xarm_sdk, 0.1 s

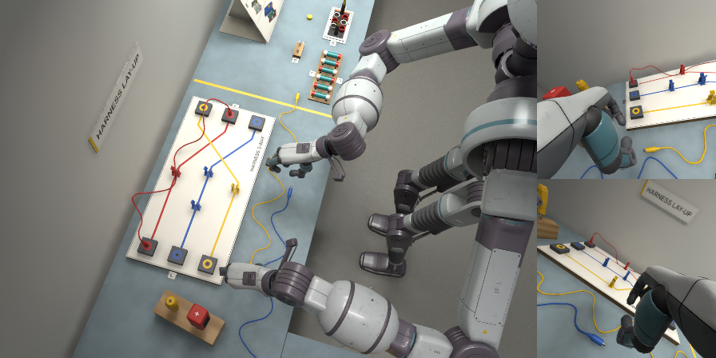R 529 191 95, 19 8 -98, 97 10 20, 13, tips 24 35 133, 26 82 135, 9 55 93. L 551 535 126, 5 -24 -97, -97 -26 1, 14, tips 24 -34 133, 26 -82 135, 9 -55 93. Base. Camera 453 852 1495, 8 -41 -91, -96 -27 4
right.set_servo_cartesian([528.7, 191.3, 95.0, 168.3, -3.6, 96.5])
right.set_gripper_position(93)
right.move_thumb(24.1, 34.7, 133.2)
right.move_index(25.8, 81.6, 135.3)
right.move_middle(8.8, 54.5, 93.2)
left.set_servo_cartesian([551.0, 535.4, 125.7, 179.4, -14.1, -74.8])
left.set_gripper_position(97)
left.move_thumb(24.2, -34.3, 133.5)
left.move_index(25.7, -81.8, 135.1)
left.move_middle(8.8, -54.8, 92.7)
base.move(0.0, 0.0, 0.0)

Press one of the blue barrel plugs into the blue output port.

right.set_servo_cartesian([519.8, 200.1, 92.0, 169.3, -0.7, 98.8])
right.set_gripper_position(92)
right.move_thumb(24.2, 34.8, 133.1)
right.move_index(25.8, 81.5, 135.3)
right.move_middle(8.8, 54.8, 93.2)
left.set_servo_cartesian([528.3, 539.5, 113.9, 182.9, -8.4, -82.9])
left.set_gripper_position(100)
left.move_thumb(24.1, -33.5, 134.0)
left.move_index(25.7, -81.7, 135.1)
left.move_middle(8.8, -55.1, 92.7)
base.move(-0.2, -0.1, 0.0)
